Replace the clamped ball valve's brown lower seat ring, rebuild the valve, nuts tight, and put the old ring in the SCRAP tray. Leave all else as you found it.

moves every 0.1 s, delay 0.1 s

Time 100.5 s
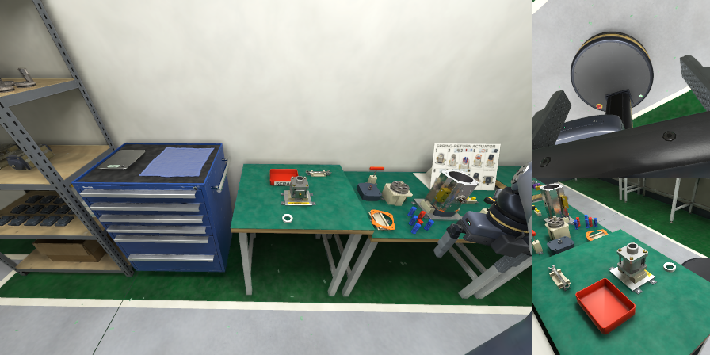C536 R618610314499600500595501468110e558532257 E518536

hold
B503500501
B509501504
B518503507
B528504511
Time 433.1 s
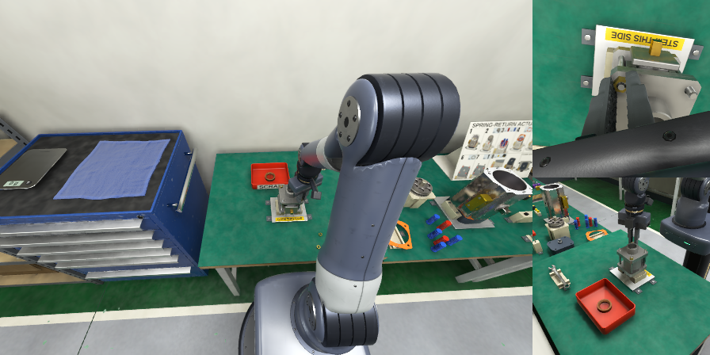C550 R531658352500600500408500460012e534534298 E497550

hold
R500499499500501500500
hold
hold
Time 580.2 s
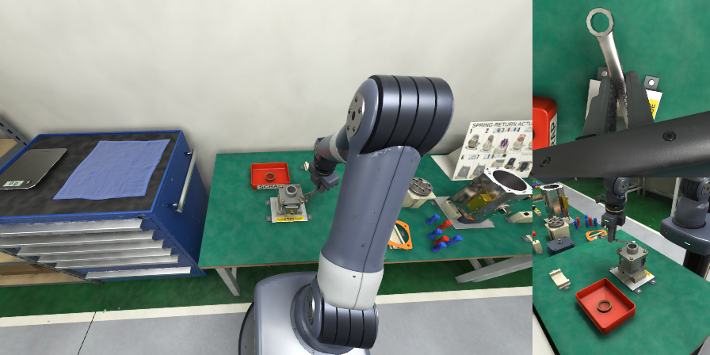C550 R555658367512599507551500414012e543536306 E497550

R501500499
hold
R503500494500506500500
R508500484500518500500
R509500474500530500500
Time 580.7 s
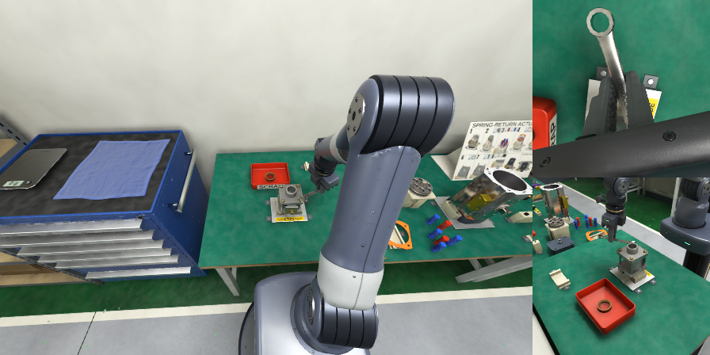C550 R555658366512599506547500412012e543536306 E497550

R508500466500539500500
R504500461500544500500
R498500459499546500500
R491500460499546501500
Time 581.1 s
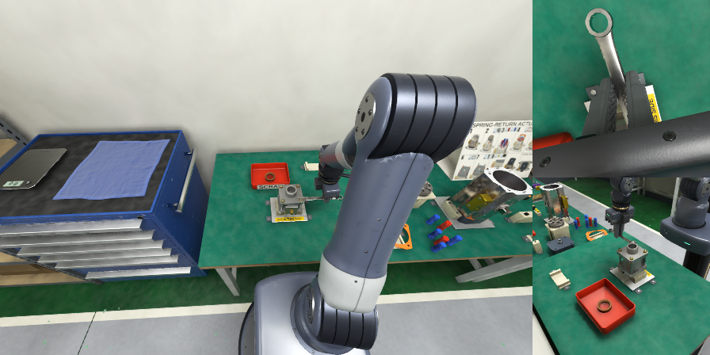C550 R558658354514599501496501400012e544533301 E497550

R485500461498546501500
R478500464498547501500
R472500467498547502500
R469500473499544502500
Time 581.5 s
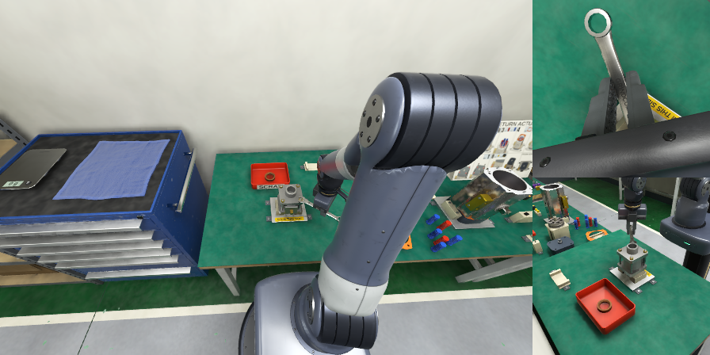C550 R554658339512599492436501423013e542531294 E497550

R470501480499538502500
R474500486499531502500
R479500491499523502500
R484500494499516503500
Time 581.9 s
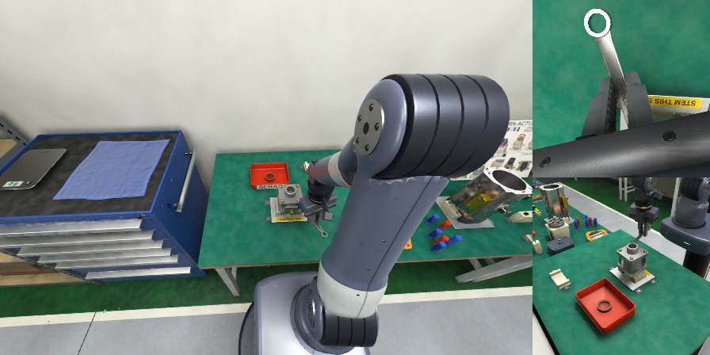C550 R543658332507599488406502466013e539529291 E497550

hold
R493500497
hold
hold
R496500498500500502500
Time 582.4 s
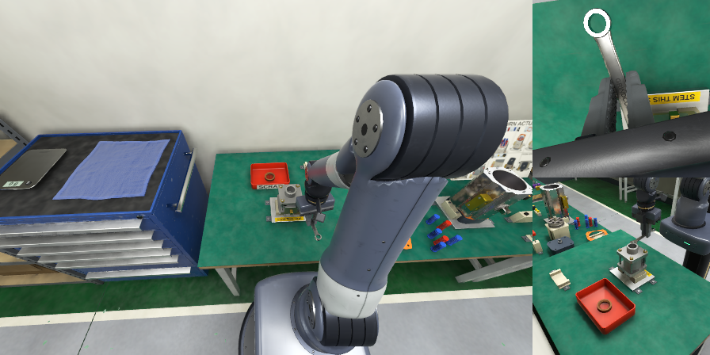C550 R541658331504599487403501477013e538529291 E497550

R499500498500497502500
R502499499500495501500
R504499500500494501500
R503499500500495501500
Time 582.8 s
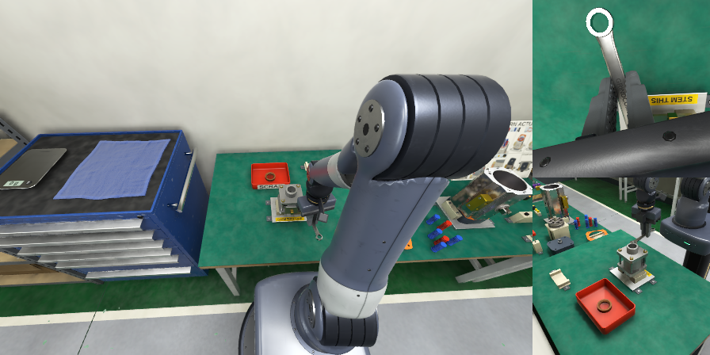C550 R542658331504599487404500472012e539529291 E497550

hold
R500500498500499500500
R501500497
R503499495
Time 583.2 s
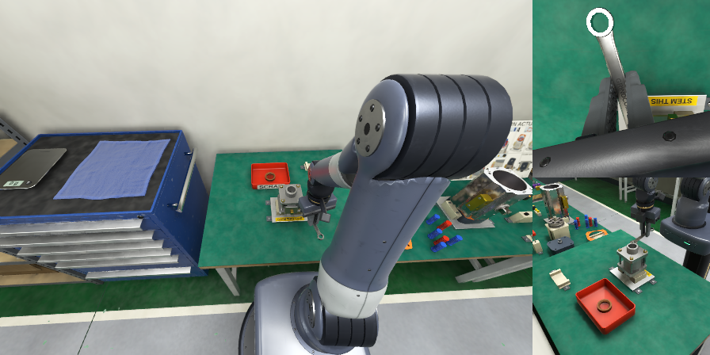C550 R543658331504599487405500469012e540529291 E497550

R503499494
R504499493
R504499493
hold
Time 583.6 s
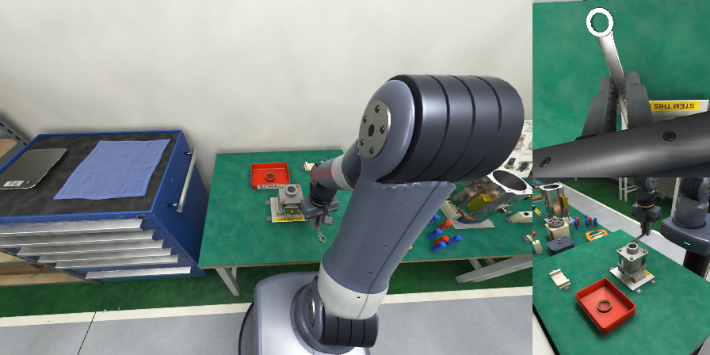C550 R544658328504599487405500469012e540529289 E497550

R501499499
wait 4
R501500500
hold
hold
hold
R500488500
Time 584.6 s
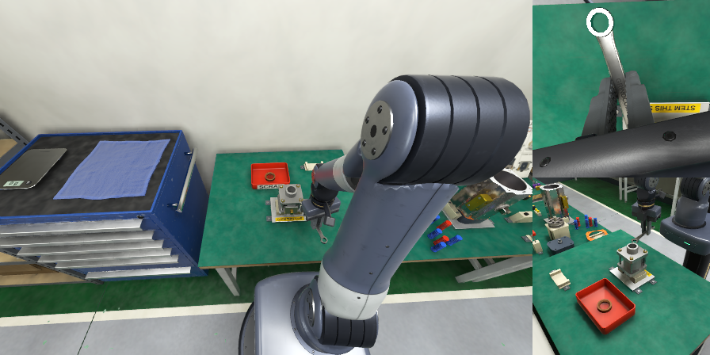C550 R541660326504599487405500469012e536531287 E497550

R500475501500497500500
R501462505501484501500
R502456513502469503500
R505460526502456503500
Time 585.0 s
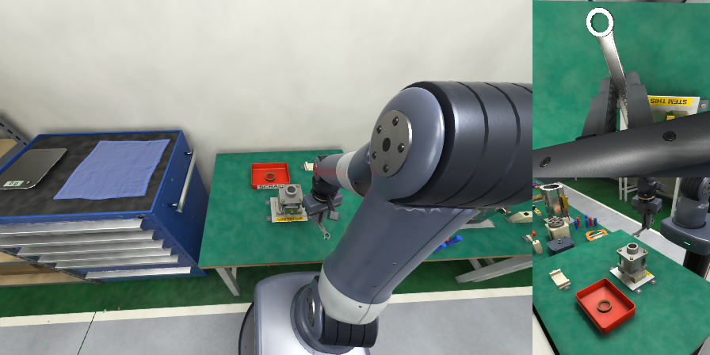C550 R541650327505599488408499460012e536528278 E497550

R507470539503449503500
R508483548502448502500
R508491552502449501500
R508499553502450499500
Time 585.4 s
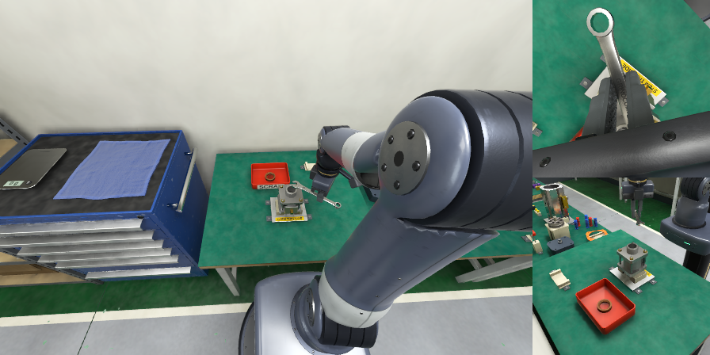C550 R544637343506600496457499410012e536528277 E497550

R508505552503450498500
R508514549502447497500
R507523544502447497500
R505536531502455497500
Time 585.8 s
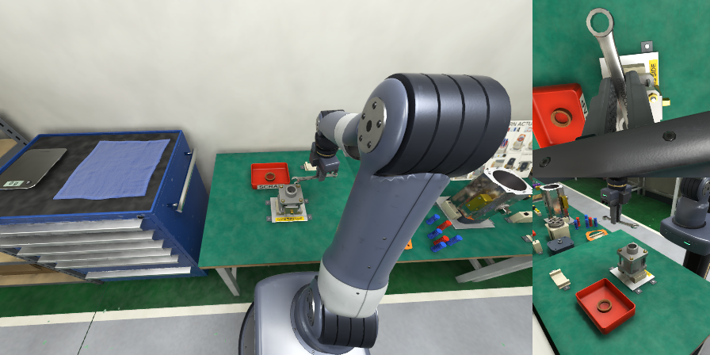C550 R550637367508600504533501406012e541531295 E497550

R503543516502466497500
R501537505501481498500
R500527500
R500517499
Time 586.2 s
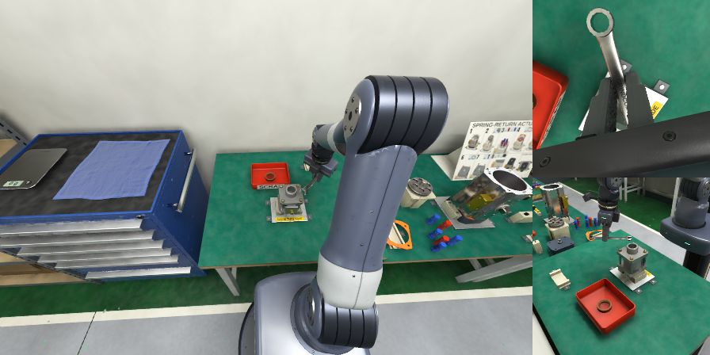C550 R552654376508599510575500434012e542537308 E497550

R500511498
R500505498
hold
R500500499
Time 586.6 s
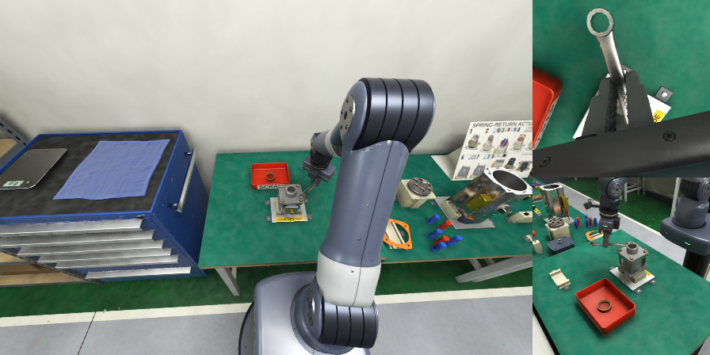C550 R551659376508599510576500434012e543539311 E497550

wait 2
R501498500501500499500
R501497500
R500497498501500499500
R499497497
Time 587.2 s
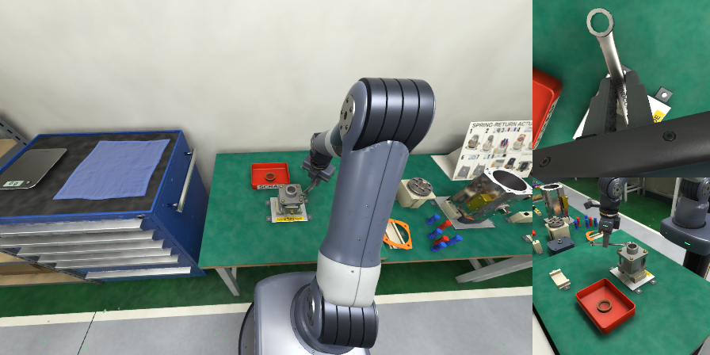C550 R552659376509599511576500434012e543539311 E497550

R498498496
R498499495
R498499494
R499499495
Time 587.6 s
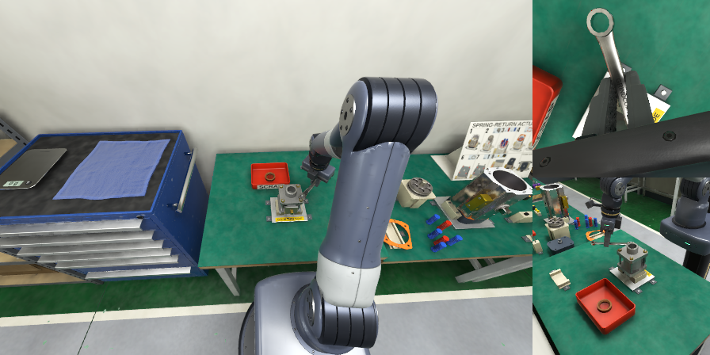C550 R551658375510599511575500434012e542538310 E497550

R499499495
R498499495
R499499496
hold
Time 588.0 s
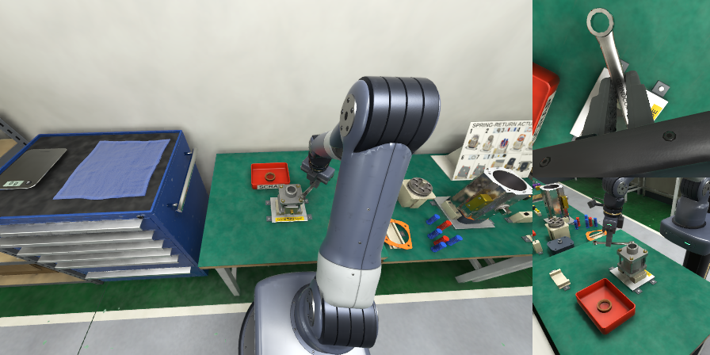C550 R550658373510599511575500434012e542537309 E497550

hold
hold
hold
R507500493500510500500
R513501486500521500500
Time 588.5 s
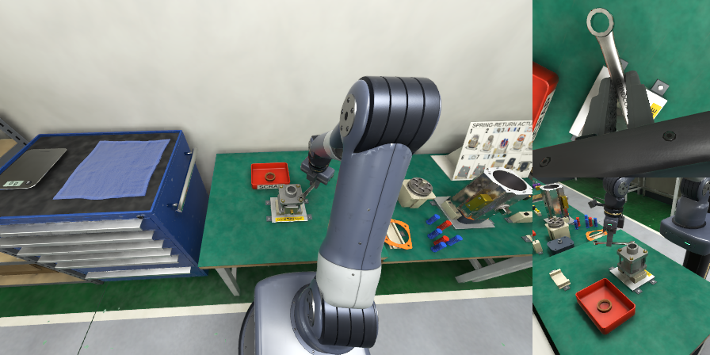C550 R550658372510599511574500433012e542537309 E497550

R515500482500525500500
R516499478499527499500
R513499479499524499500
R510499482498517499500
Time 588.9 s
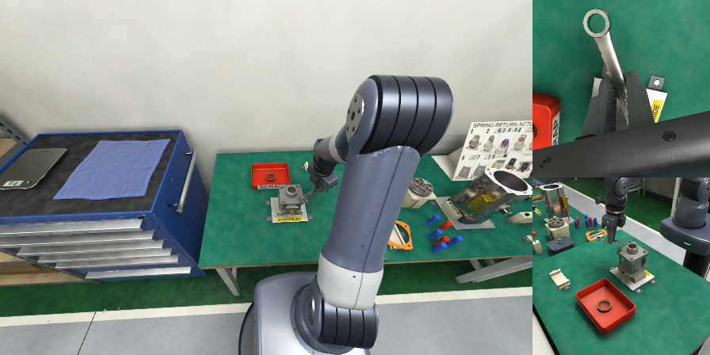C550 R555659367512599509549502413013e543536306 E497550

R507499487498511499500
hold
hold
hold
R505499491
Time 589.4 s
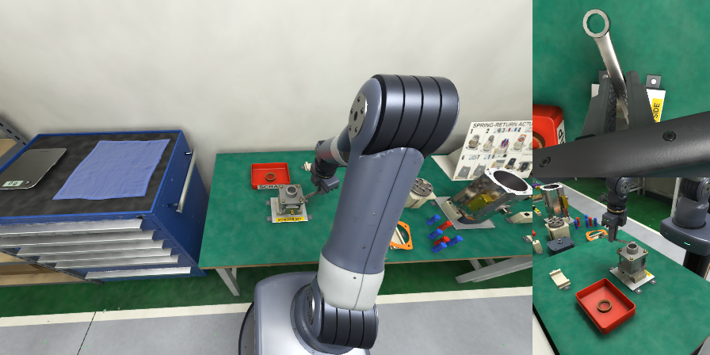C550 R556659365513599508541502409013e544535305 E497550

R505499490497506499500
R506499488497508499500
R506499488497508500500
R505499488497508500500
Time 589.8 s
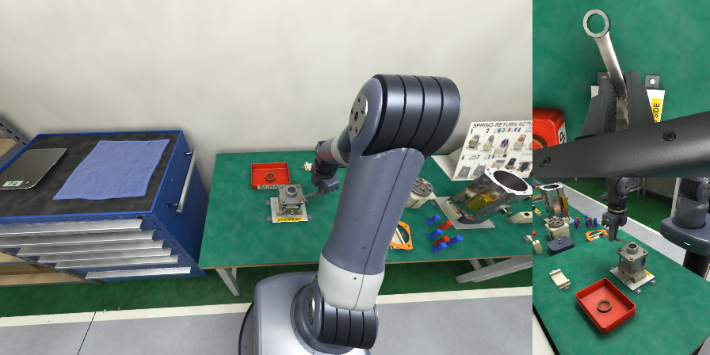C550 R556658364513599508537502407013e544535304 E497550

R505500488497508499500
R505500488497508499500
R505500488497508500500
R505500487497508500500
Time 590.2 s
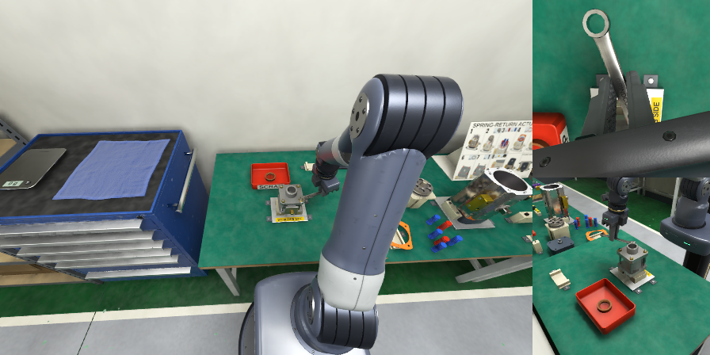C550 R557658363513599507532502405013e544535304 E497550

R505500487497508499500
R505500487497508499500
R505500487497508500500
R504500486497509500500
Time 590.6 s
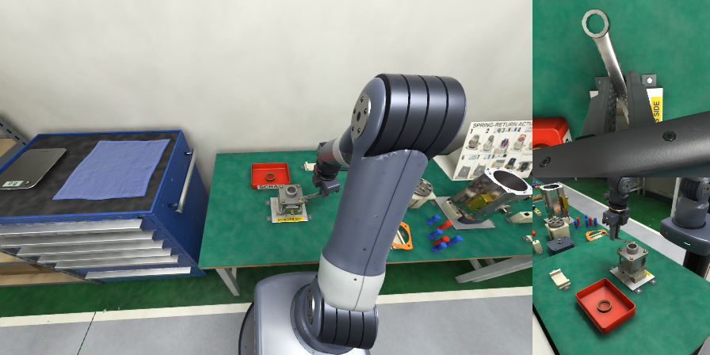C550 R557658362514599507526503404013e544535303 E497550

R504500486496509499500
R504500487496508499500
R504500487497508500500
R504500486497508500500
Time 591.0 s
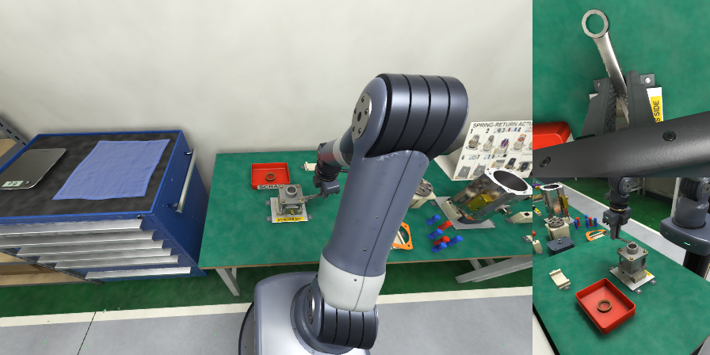C550 R558658360514599506520503402013e544534303 E497550

R504500485497508500500
R503500485496508500500
R503501485496508500500
R503501485496508500500
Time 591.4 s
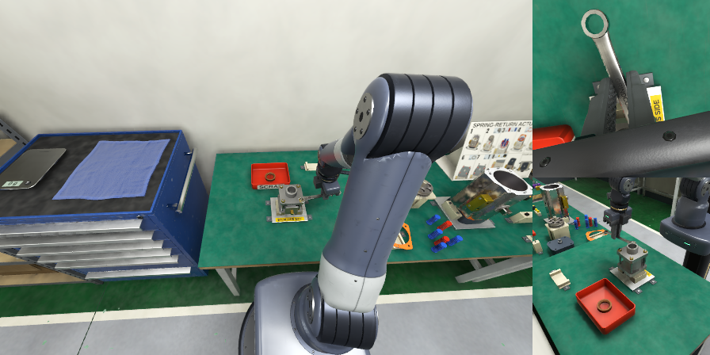C550 R558658359514599505514503401013e544534302 E497550

R503501485496509500500
R503501485496509500500
R502501485496508500500
R502501485496508500500
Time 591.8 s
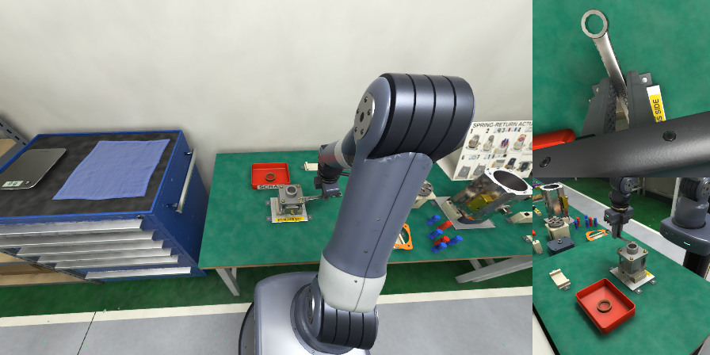C550 R558658358514599504508503400013e544534301 E497550

R502501484496509500500
R502501484496509500500
R502501484496508500500
R501501484496508500500
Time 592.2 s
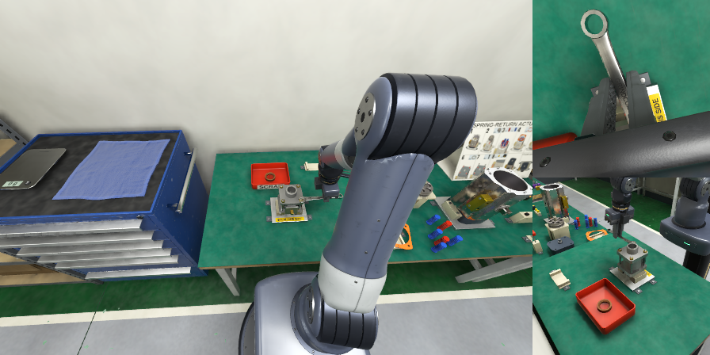C550 R559658356515599503502503400014e544533301 E497550

R501501484496509500500
R501501484496509500500
R501501484496508500500
R500501484496508501500
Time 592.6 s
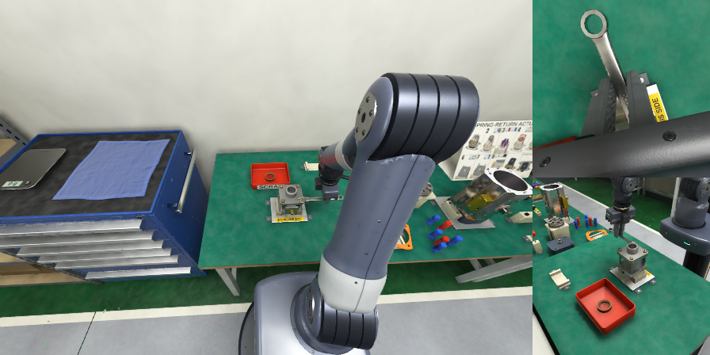C550 R559658355515599503496503400014e544533300 E497550

R500501484496509501500
R500501483496509501500
R500501483496509500500
R499501483496508500500
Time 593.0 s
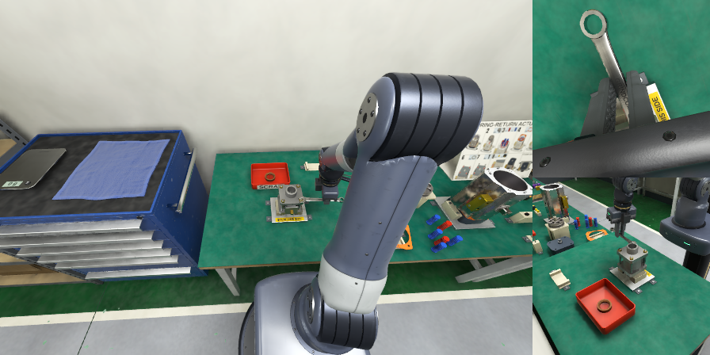C550 R559658353515599502489504401014e544533299 E497550

R499501484496508501500
R500499498500500500500
hold
hold
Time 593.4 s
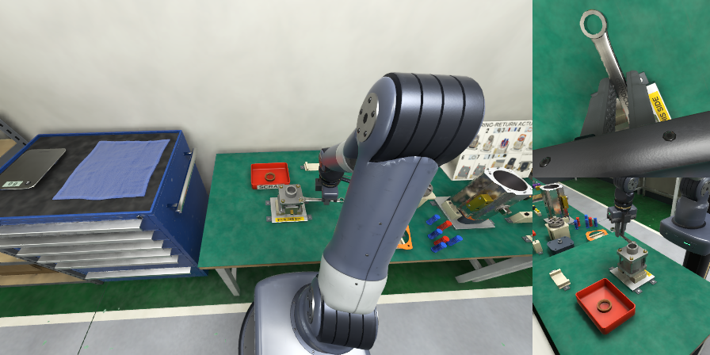C550 R559658353515599503490505401014e544533299 E497550

hold
hold
hold
R500500500497494500500
R500500502495487501500
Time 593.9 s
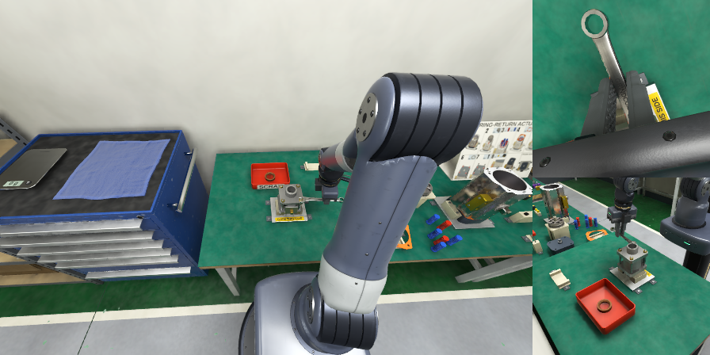C550 R559658354515599503492504400013e544533300 E497550

R500500503496490501500
hold
R501500499
R503500499
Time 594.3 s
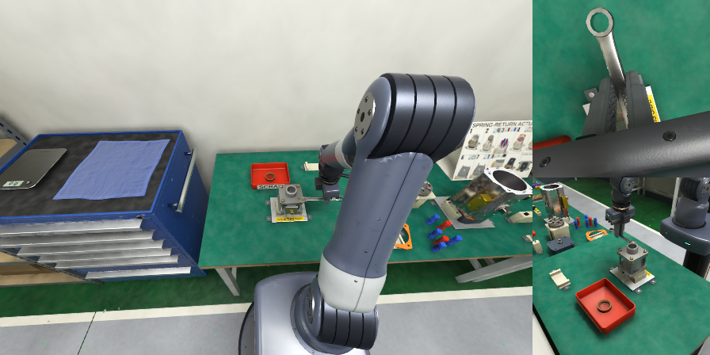C550 R559658355514599500503499400012e544534302 E497550

R505500500
R507499501
R508498501
R508498501
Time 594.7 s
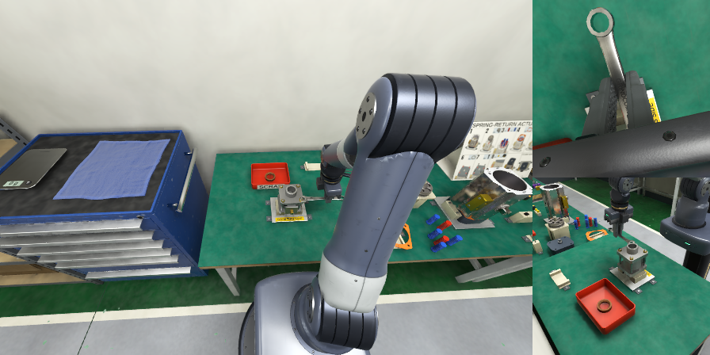C550 R561658356514599500503499400012e545534302 E497550

R505499500
hold
hold
R500488500
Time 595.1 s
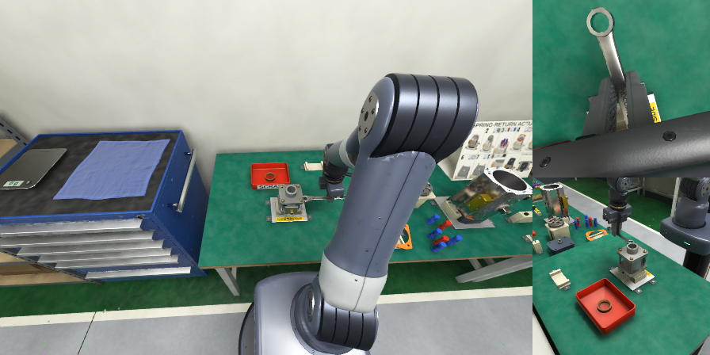C550 R562658356514599500504499400012e546534303 E497550

R500477502500497500500
R499475516498482502500
R499481532495466503500
R499490545494455504500
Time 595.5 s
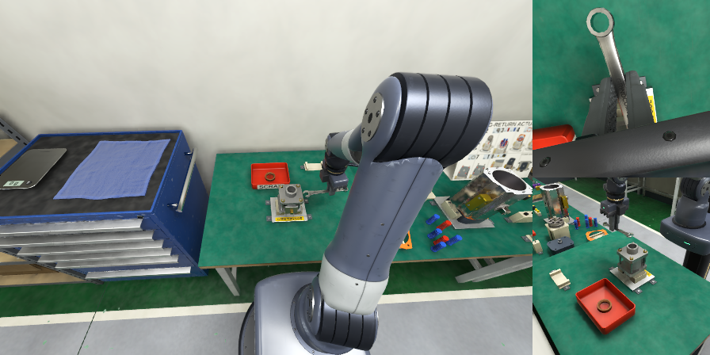C550 R558652360513599500521498402012e541534298 E497550

R498497551495450505500
R498501553496447505500
R498503553497445505500
R498506552498444505500
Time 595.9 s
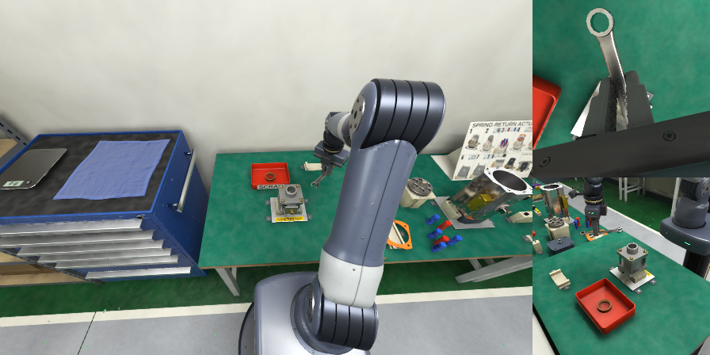C550 R561649383505600499583495445012e547540312 E497550

R498508550499444505500
R498511548500444505500
R498514546501444505500
R499519542503445505500
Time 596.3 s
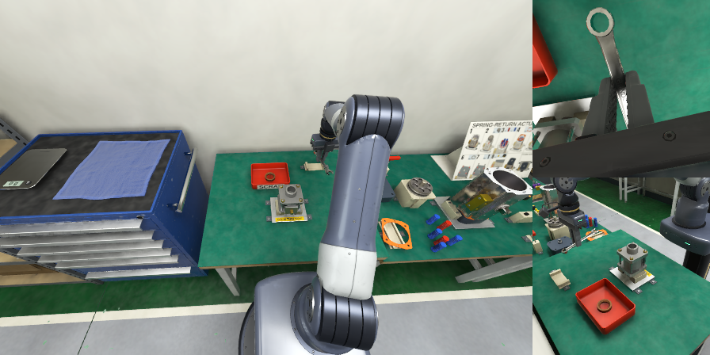C550 R559654405498600499597503526012e549554329 E497550

R499523539504444505500
R499530535505444505500
R499537530506445505500
R500540520506452505500
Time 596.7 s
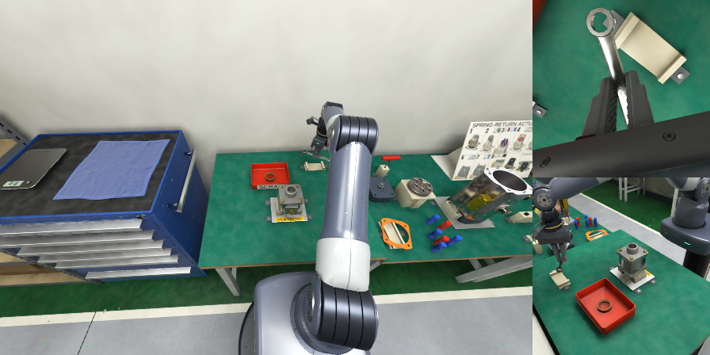C550 R559666421490599499545505589012e552573342 E497550

R500537511505462504500
R500528505504476502500
R501519502503488500500
R501512500501496500500
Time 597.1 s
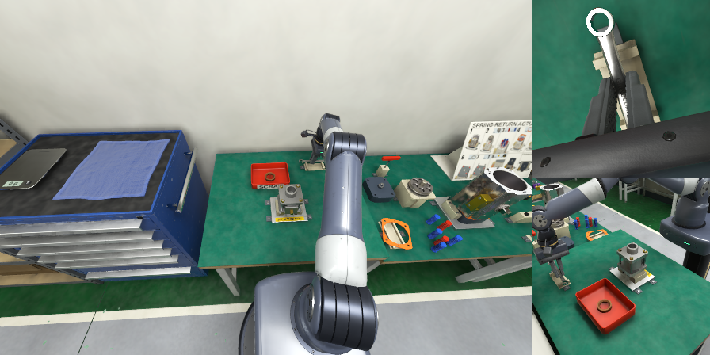C550 R558680426485599499498500600012e554589349 E497550

R500510499500499500500
R500510499
R500508499
R500505499
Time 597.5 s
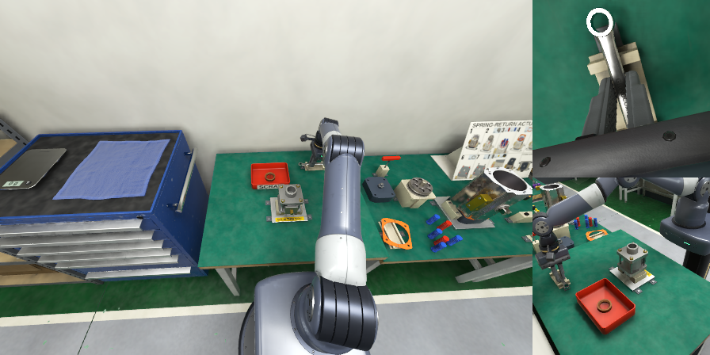C550 R558685426485599499496500600012e554592350 E497550

hold
hold
R500499499500500500500
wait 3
R500499499500500500518
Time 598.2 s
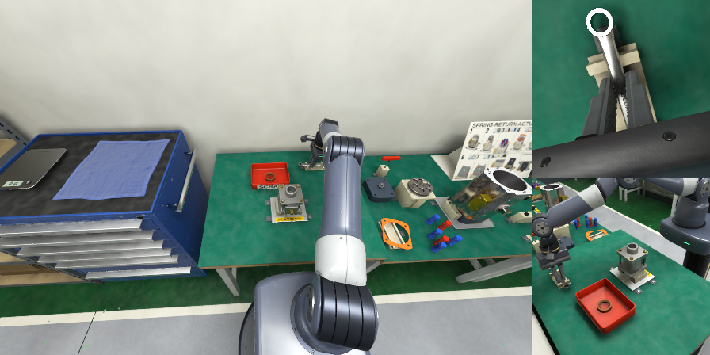C550 R558686426485599499496500600012e554593350 E497550

hold
hold
hold
R500496499
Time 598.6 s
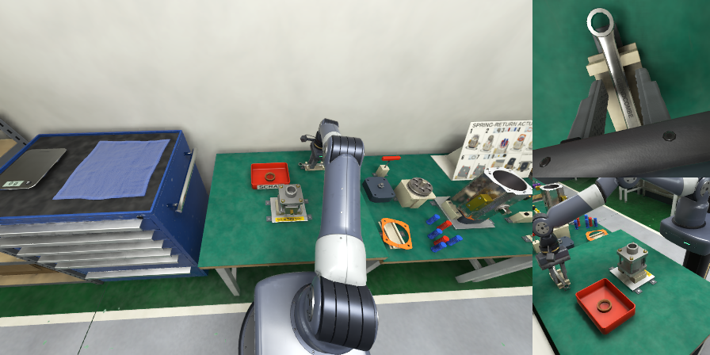C550 R558686426485599499496500600030e554593350 E497550

R500487499
R501476499499508498540
R503466498497528496540
R505464496496544494540
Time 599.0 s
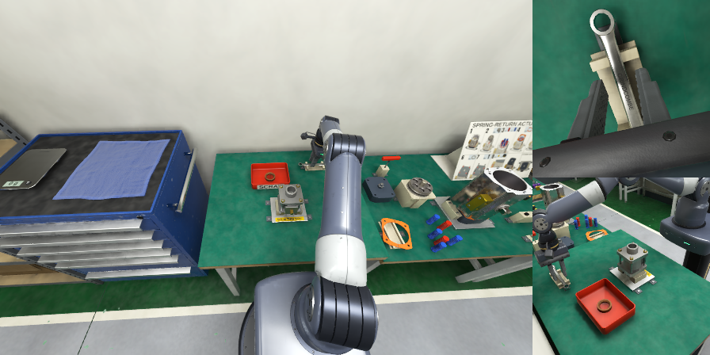C550 R559681426486599500501501600031e554590349 E497550

R510469494496550493535
R514480493496549493500
R516493493498543494500
R513501494500532496500
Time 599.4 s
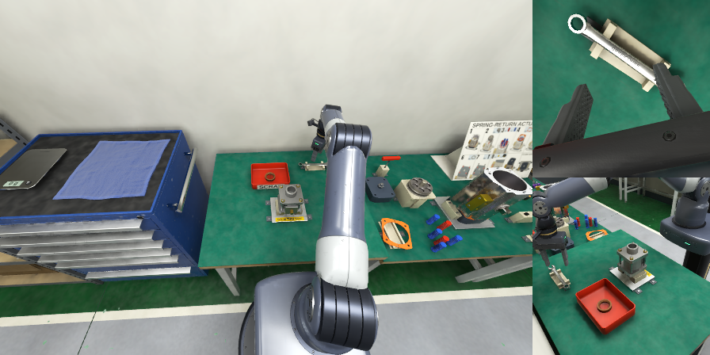C550 R563668424496600500565503576067e553580346 E497550

R507502496500517498500
hold
hold
hold
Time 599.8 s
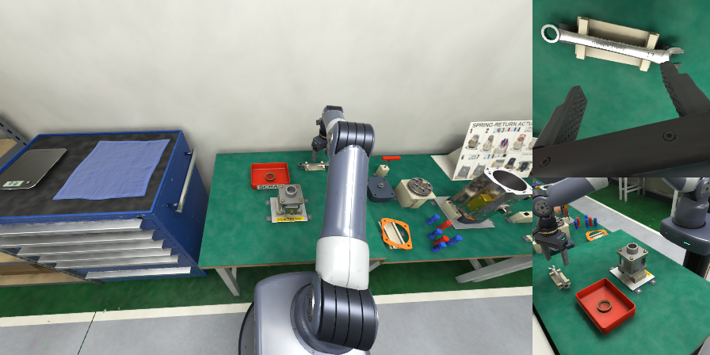C550 R566669423500600500585500553075e553578345 E497550

hold
hold
R500498498
hold
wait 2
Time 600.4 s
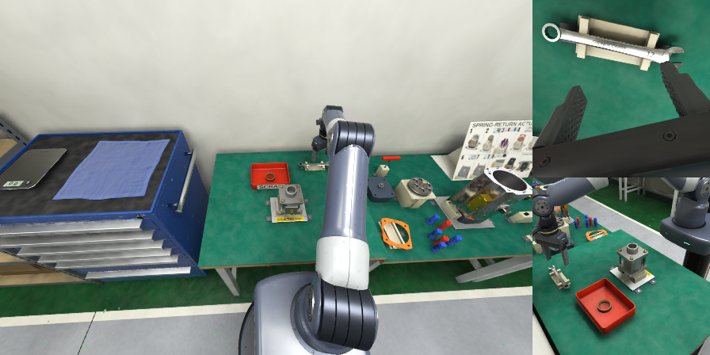C550 R566668423500600500585500553075e553578345 E497550

R495507502500478500460
R489514505500456500460
R486518506500446500460
R486519505500445500464
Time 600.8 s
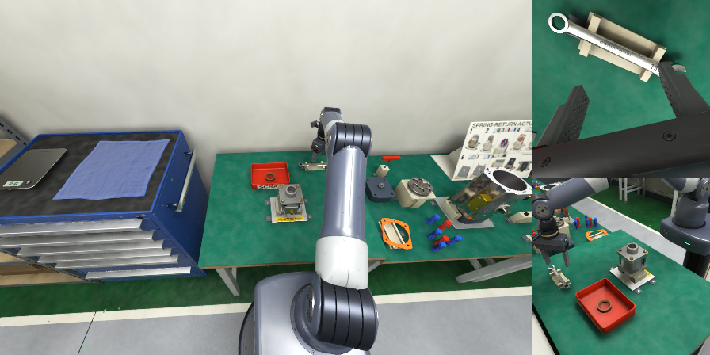C550 R564671424500600500564500577066e552581346 E497550

R489523505500454500500
R492526504500467500500
R496523501500483500500
R499515499501494500470
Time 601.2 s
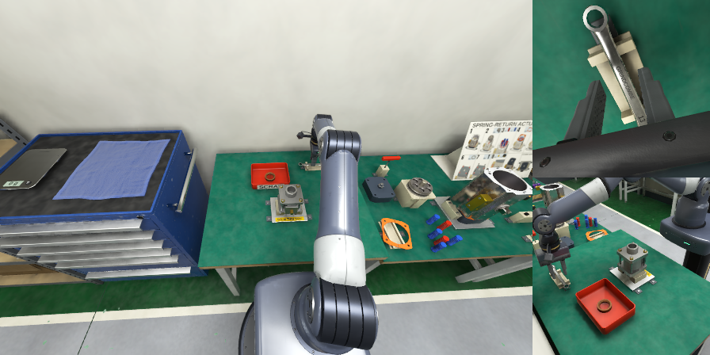C550 R559682426500600500501500600030e550588349 E497550

R500507499
hold
R500499499500501500500
hold
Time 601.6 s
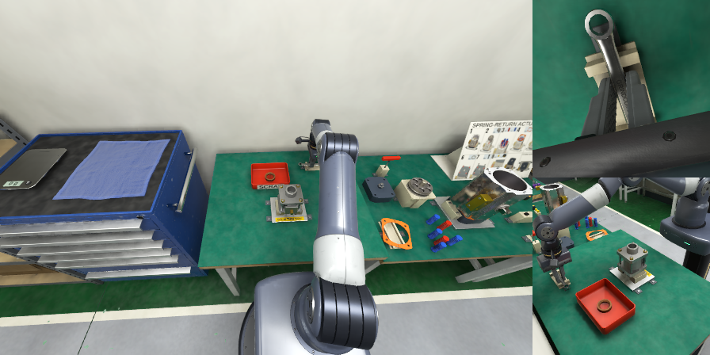C550 R559686426500600500496500600013e550590350 E497550

hold
R500489499
R500476498500499500500
R497462494500496500500
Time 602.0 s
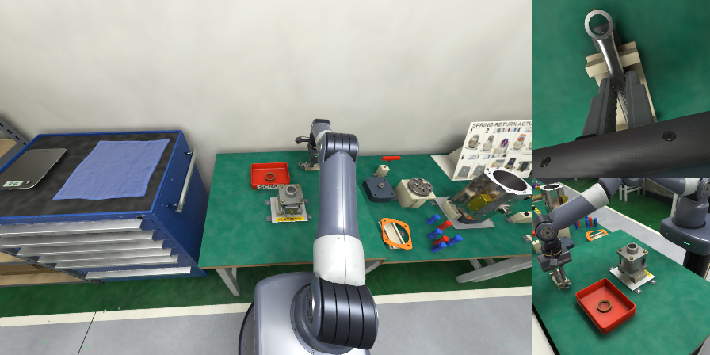C550 R558685426500600500496500600012e550589349 E497550

R494455489500493500500
R488454480500490500500
R484459471500489500500
R480466465500489499500
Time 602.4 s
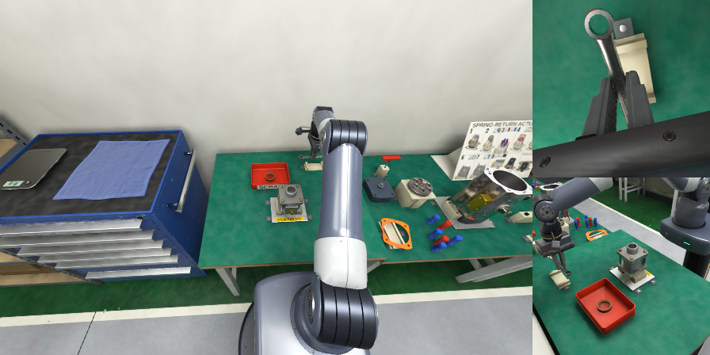C550 R556667422499600500486499599012e548574343 E497550

R477471461499488500500
R475477458499488500500
R474481456500489500500
R474486455500489500500
